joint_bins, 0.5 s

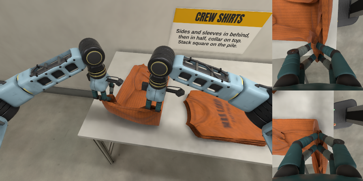R joints 77 23 -76 102 80 -101 -93, 425 -34 984, 0 0 -100, -98 18 0, 0, tips 18 -6 131, 19 8 132, -19 4 131, -19 -8 131. L joints 68 45 -64 108 78 -104 47, 453 177 984, 0 0 -100, -98 18 0, 0, tips 18 1 131, 19 -15 132, -19 -10 132, -19 6 133. Torso joints 716. Base. Head 6 49. Camera 129 9 1414, 66 7 -75, 10 -99 0

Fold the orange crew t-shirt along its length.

128 128 128 127 128 128 127 0 128 128 128 128 128 128 128 128 128 128 128 128 128 127 128 127 128 128 128 0 128 128 128 128 128 128 128 128 128 128 128 128 128 178 117 128 128 128
